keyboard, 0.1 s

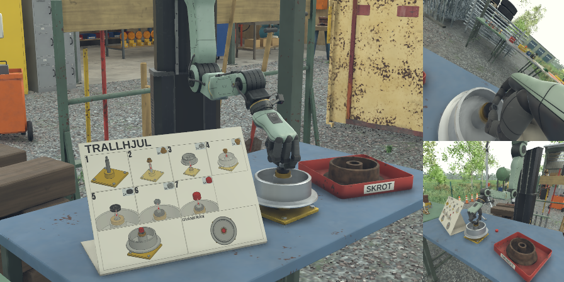R 197 486 1555, 2 100 -3, 52 -3 -85, 5, tips 22 39 128, 24 71 130, 8 54 76, -14 52 68. Base. Camera 614, 0 25 97, 100 0 0

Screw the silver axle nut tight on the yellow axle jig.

> e6 x5
